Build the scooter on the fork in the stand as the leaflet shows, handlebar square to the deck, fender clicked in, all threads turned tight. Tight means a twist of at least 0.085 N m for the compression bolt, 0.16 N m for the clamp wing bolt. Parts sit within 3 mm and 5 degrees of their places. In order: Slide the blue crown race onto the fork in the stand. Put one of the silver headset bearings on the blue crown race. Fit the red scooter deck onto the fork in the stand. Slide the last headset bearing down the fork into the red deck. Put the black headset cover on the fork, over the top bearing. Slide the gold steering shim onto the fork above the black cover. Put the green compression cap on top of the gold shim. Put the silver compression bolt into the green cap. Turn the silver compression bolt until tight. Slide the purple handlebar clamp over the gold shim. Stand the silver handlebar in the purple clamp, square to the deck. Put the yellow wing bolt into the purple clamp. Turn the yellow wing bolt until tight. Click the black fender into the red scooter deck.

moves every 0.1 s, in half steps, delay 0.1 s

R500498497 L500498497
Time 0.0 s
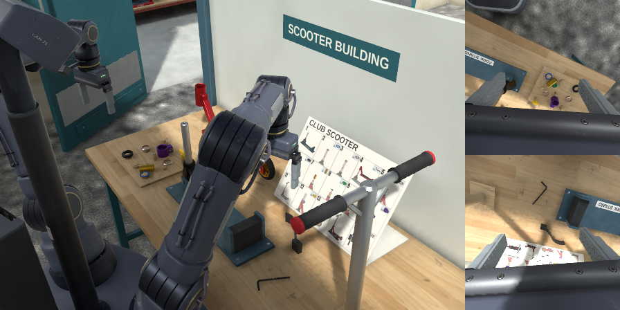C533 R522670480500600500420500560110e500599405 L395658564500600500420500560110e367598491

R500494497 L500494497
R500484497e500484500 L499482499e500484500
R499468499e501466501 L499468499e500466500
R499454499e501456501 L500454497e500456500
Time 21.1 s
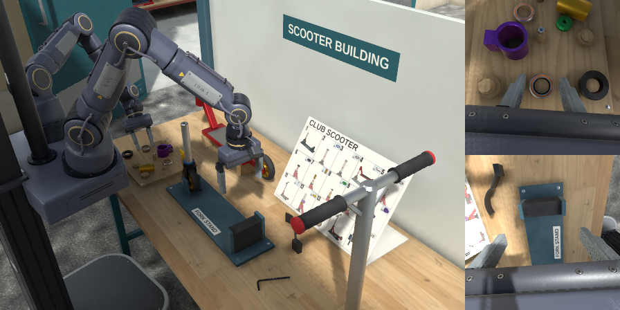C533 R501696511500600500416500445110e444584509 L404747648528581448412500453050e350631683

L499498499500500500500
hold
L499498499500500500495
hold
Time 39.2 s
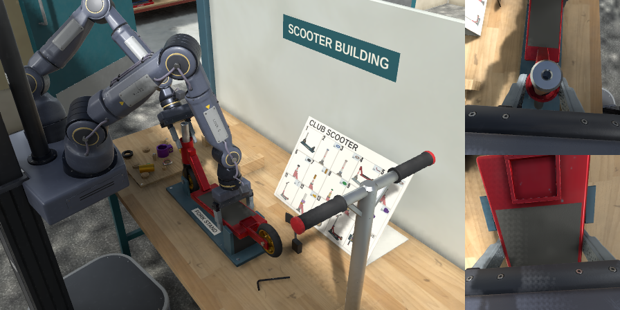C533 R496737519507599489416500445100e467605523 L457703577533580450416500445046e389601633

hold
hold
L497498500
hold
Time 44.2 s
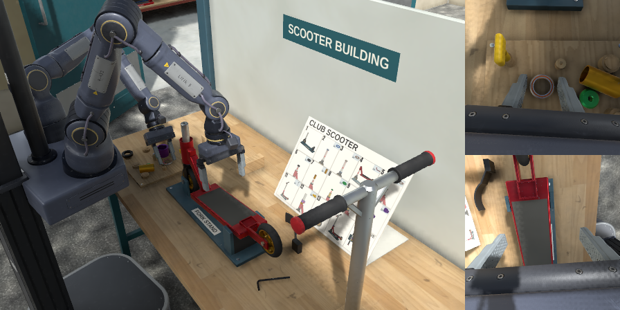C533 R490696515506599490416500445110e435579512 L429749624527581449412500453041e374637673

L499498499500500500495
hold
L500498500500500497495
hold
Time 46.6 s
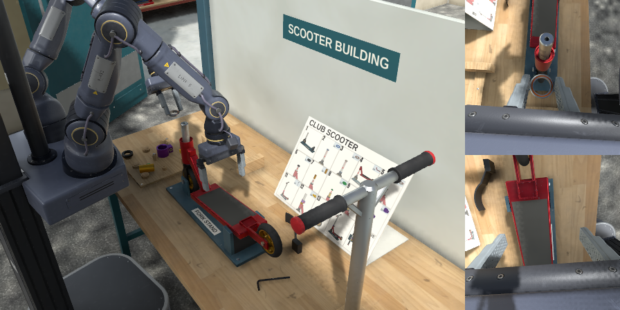C533 R490696515506599490416500445110e436578512 L448679593531581450416500446037e368587641

L543490423500498500500
L537506436500498500500
L523506458
L509504479
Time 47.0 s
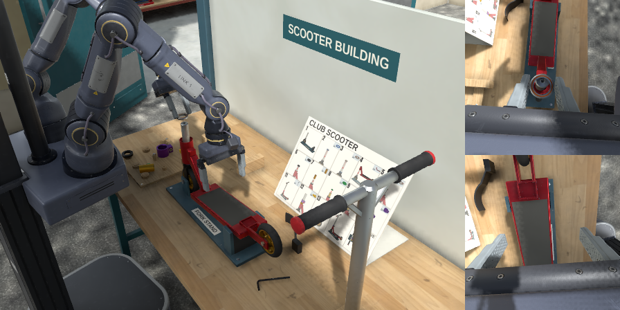C533 R490697515506599490416500445110e436579512 L457676578532581451416500445037e375586630

hold
hold
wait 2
L496500502
L496504502
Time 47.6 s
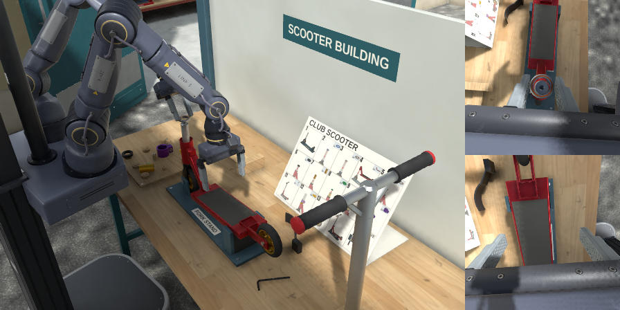C533 R490697515506599490416500445110e436578512 L458677577532581451416500445037e377587629

L496510502
L496524502
L496536502
L497552500
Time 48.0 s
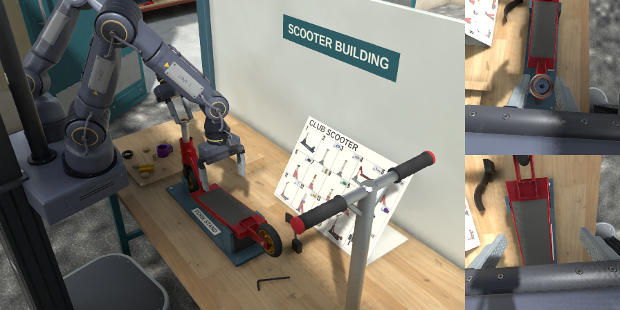C533 R490696515506599490416500445110e436578512 L457681577532581451416500445037e378588629

L497562500
L497556500
L497542500
L497524500
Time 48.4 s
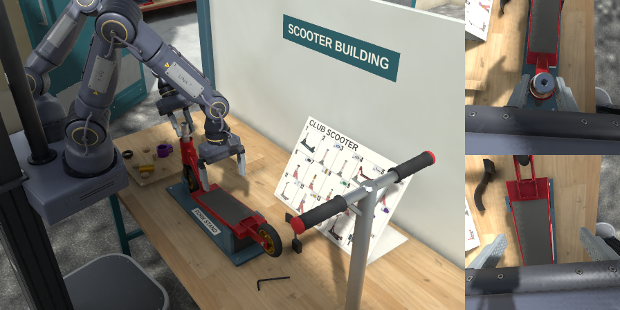C533 R490697515506599490416500445110e436578512 L458693577532581451416500445037e384594631

L497510500500500500514
L497502500
hold
hold
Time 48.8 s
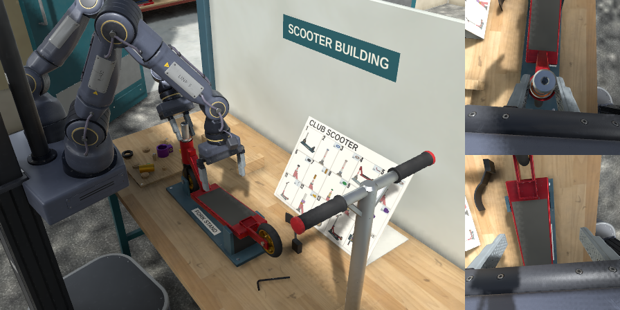C533 R490697515506599490416500445110e436578512 L457696577532581451416500445037e386596632

hold
hold
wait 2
L492492509
L483486520
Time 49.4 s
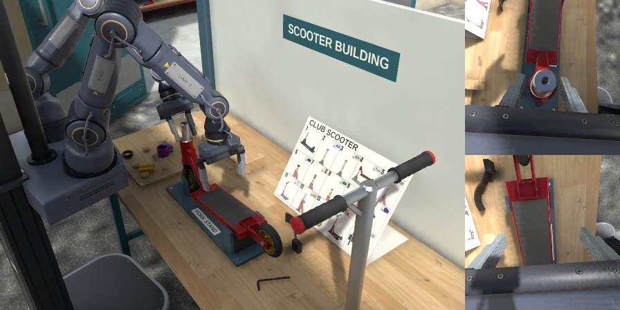C533 R490697515506599490416500445110e436578512 L457695577532581451416500445051e386596632

L471476536
L460472548e454480539
L446484556
L434502564500502500500
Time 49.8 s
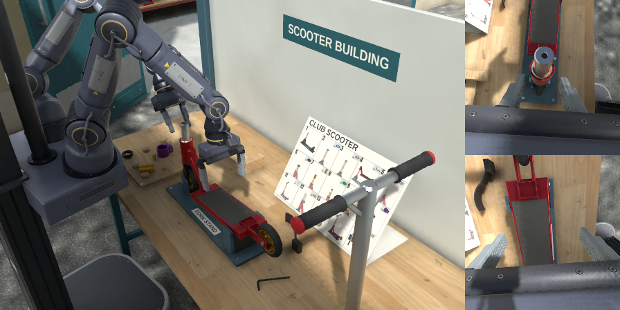C533 R490697515506599490416500445110e436578512 L451691586532581451416500445051e379593637

L426518563
L422528561500502500500
L419532561500504500500
L419534561500504500508
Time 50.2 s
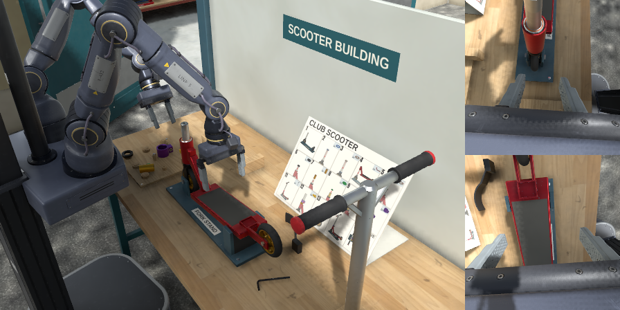C533 R490696515506599490416500445110e436579512 L436695599532581451416500446051e368592649

L419536561500504500500
L422536558
L422544558500502500500
L424550557500504500500e449536554
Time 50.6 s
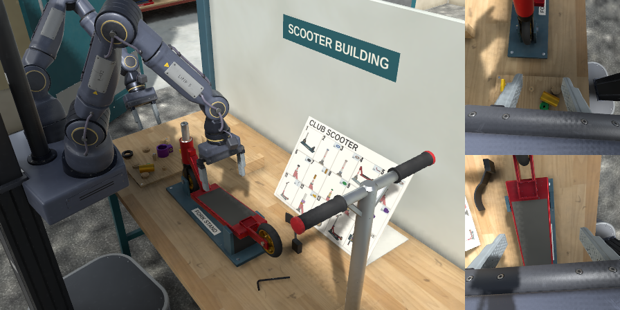C533 R490696515506599490416500445110e436579512 L419703612531581450415501448059e356595660

L428554555e452540551
L429556554e453540546
L429556554501502501500e453540541
L429556554501504501500e451542536
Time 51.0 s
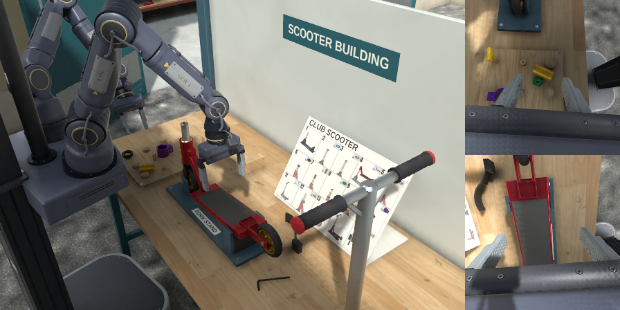C533 R490696515506599490416500445110e436579512 L404715624530581449414501450059e345603671

L432554554500504500500e451542534
L435552551
L451538536
L468524522
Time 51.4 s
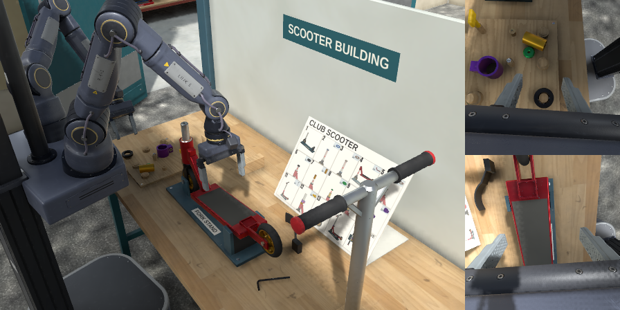C533 R490696515506599490416500445110e436578512 L390726635529580448413501451059e334612678

L483510512501502501500
hold
hold
hold
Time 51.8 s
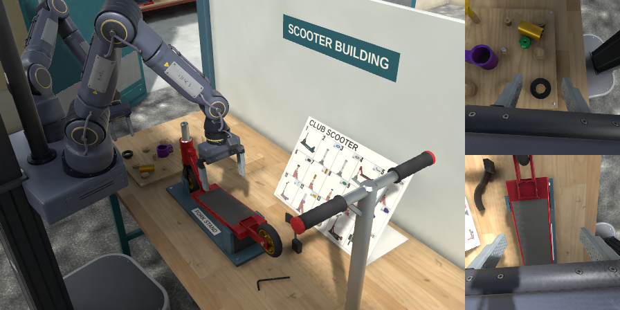C533 R490696515506599490416500445110e436578512 L387728638528581448412500452059e332614680

hold
hold
L500500497
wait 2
L500500500
hold
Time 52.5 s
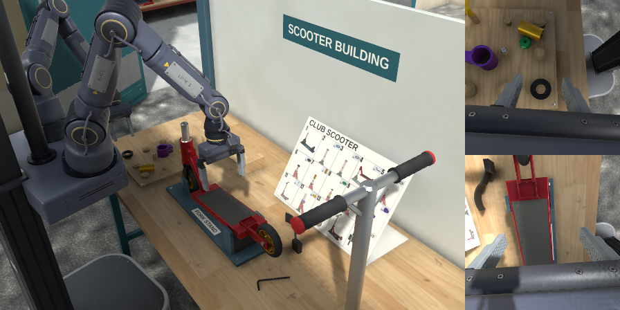C533 R490696515506599490416500445110e436578512 L388728637528581448412500452059e332614680

hold
L499506499
L499516499
L497530500
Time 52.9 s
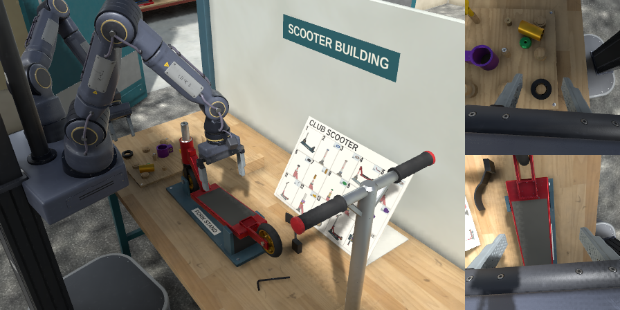C533 R490696515506599490416500445110e436578512 L388729637528581448412500452059e332615680

L497542500
L497548500
L499548499
L499544499
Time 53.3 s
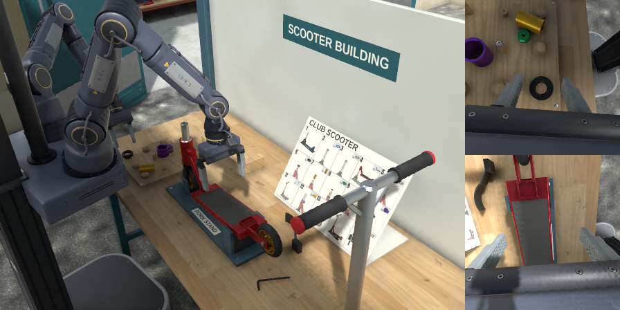C533 R490696515506599490416500445110e436578512 L388737637528581448412500452059e334622683

L499538499
L497526500500500500500
L497516500
hold
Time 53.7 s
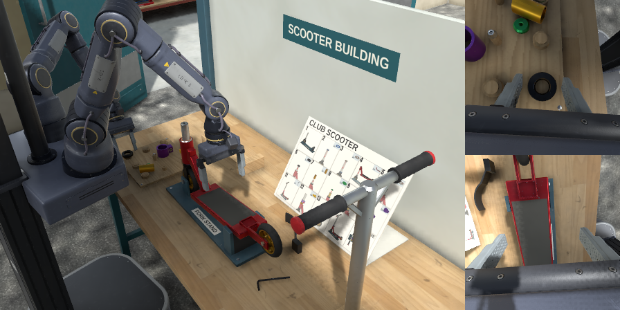C533 R490696515506599490416500445110e436578512 L388746637528581448412500452059e336630685

L500502500
hold
L499498499500500500460
L499498499500500500460
L499498499500500500460
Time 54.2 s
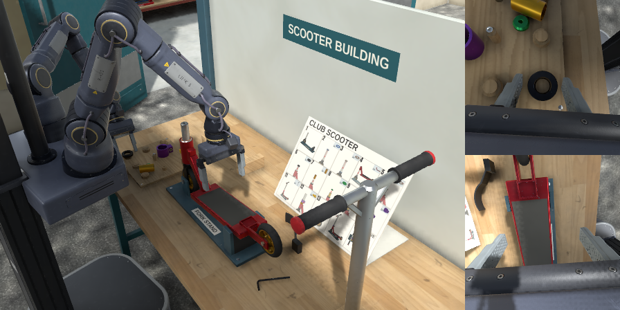C533 R490696515506599490416500445110e436578512 L388747637528581448412500452059e336631685

hold
L499500499500500500460
L499500499500500500490
L499500499500500500490
L499500499500500500490
hold
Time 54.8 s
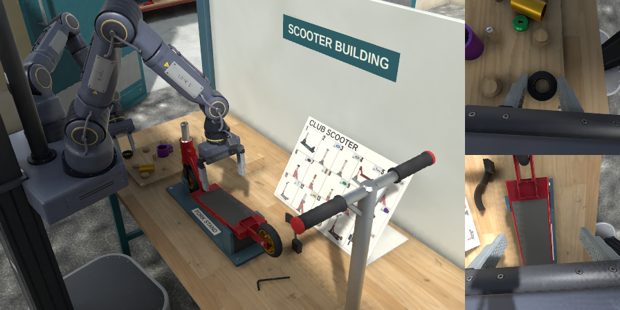C533 R490696515506599490416500445110e436578512 L388746637528581448412500452044e337631685

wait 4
L499488499
L501474496
L512452487
L526436475500498500500
L544430462
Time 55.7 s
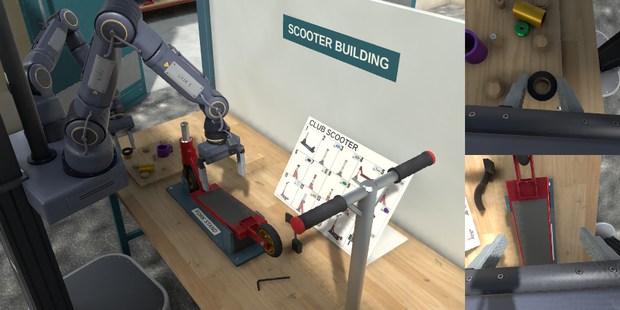C533 R489696515506599490416500445110e436578512 L389741636528581448412500452044e337626684

L558432451499498499500
L567430442499498499500
L565430441500496500500
L564426442
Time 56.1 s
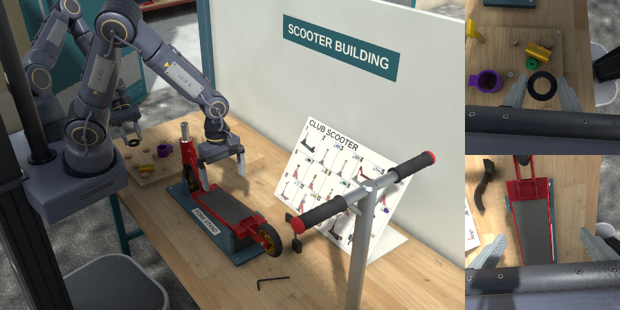C533 R490696515506599490416500445110e436578512 L400726626529581448413500451044e346614677

L562424443e536444451
L561422445499498499500
L560424446
L562422446501498499500
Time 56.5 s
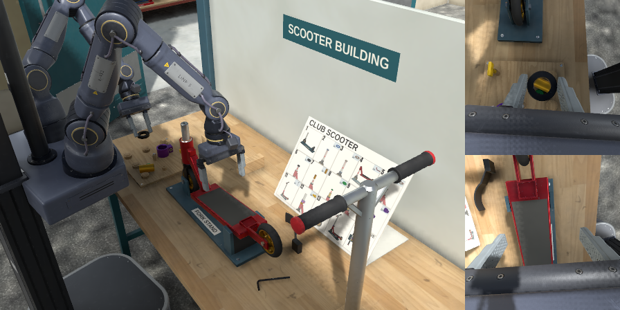C533 R490697515506599490416500445110e436579512 L414711614530581449414500449044e355601666

L561422448501498499500
L561420448499496499500
L560422446
L561422445
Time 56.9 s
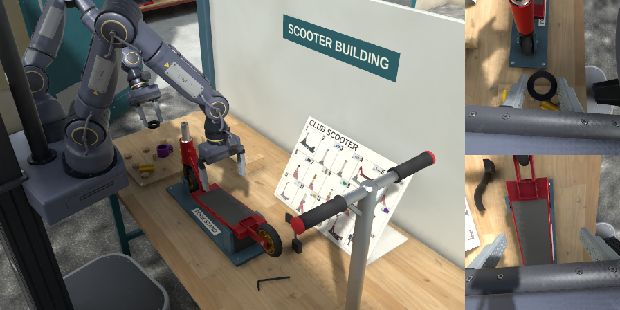C533 R490696515506599490416500445110e436578512 L428694603531581450415500447044e359590652

L560424446500498500500
L562436446
L567450442e536496454
L571476438501498499500e553510459
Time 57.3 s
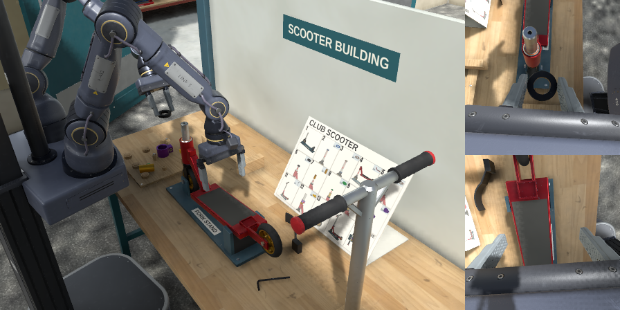C533 R490696515506599490416500445110e436578512 L441679591531581450416499446044e364584640

L568498440500496497500e561518459
L554508452e553518465
L532506470e532514478
L514502486
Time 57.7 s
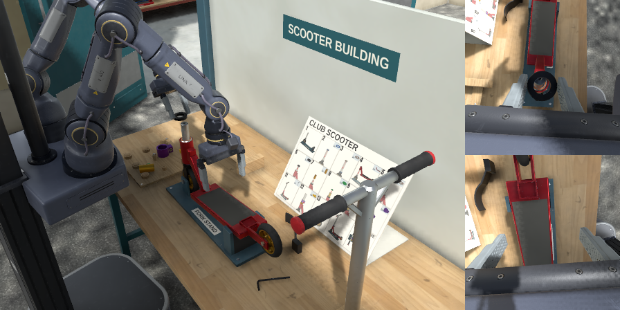C533 R490697515506599490416500445110e436578512 L456677579532581451416500445044e375586631

L503500497500500500500
hold
hold
hold
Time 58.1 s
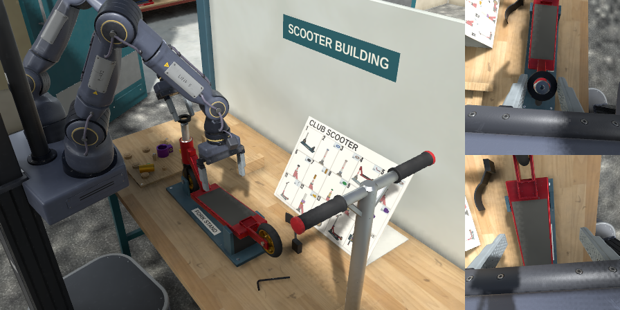C533 R490696515506599490416500445110e435578512 L458677577532581451417500445044e377587630

hold
L494498500
hold
L496498502
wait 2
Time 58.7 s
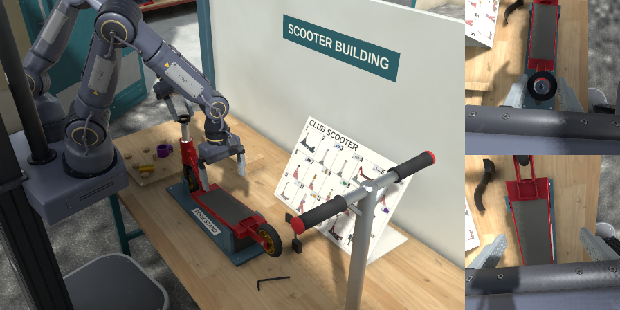C533 R490697515506599490416500445110e436578512 L457677577532581451416500445044e377587630

hold
L497500500
hold
L497506500
L497512500
L497524500
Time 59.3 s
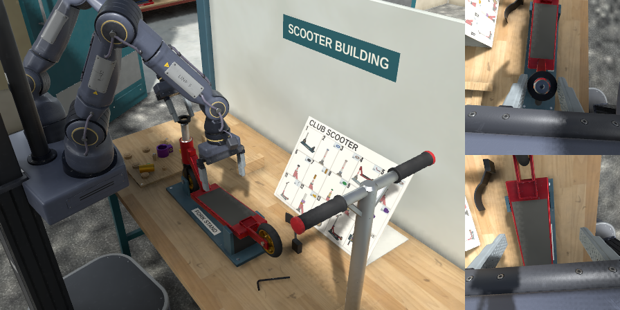C533 R490696515506599490416500445110e436578512 L458678577532581451416500445044e377588630

L497538500
L497556500
L496568502
L497558500
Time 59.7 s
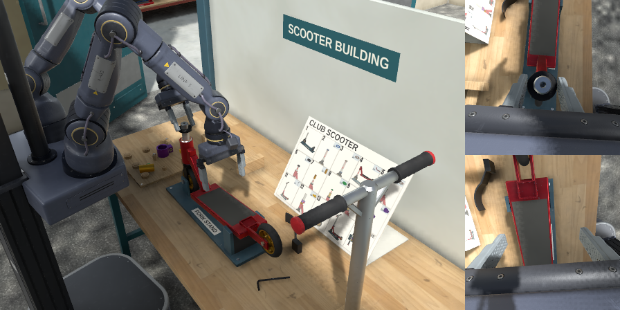C533 R490697515506599490416500445110e436578512 L458688577532581451416500445044e381591631

L497542500
L497524500
L497514500500500500515
hold
